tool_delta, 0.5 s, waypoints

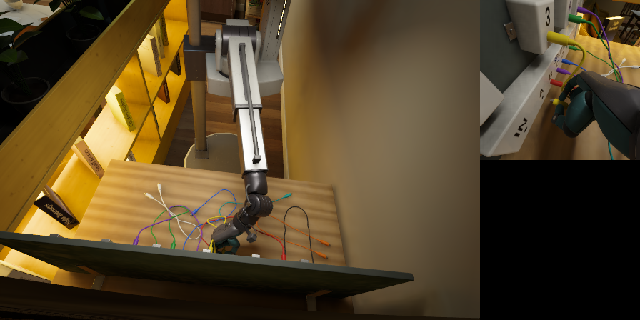R 24 848 207, 8 86 -51, -99 14 8, 0, tips 17 37 104, 20 58 104, 7 33 70, -8 29 64, -17 31 56. Base. Camera 899, 8 81 58, 100 -9 0

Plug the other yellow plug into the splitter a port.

R514498508498496504500t502510494i501489493m500500499r500500499l501500500 B500500500
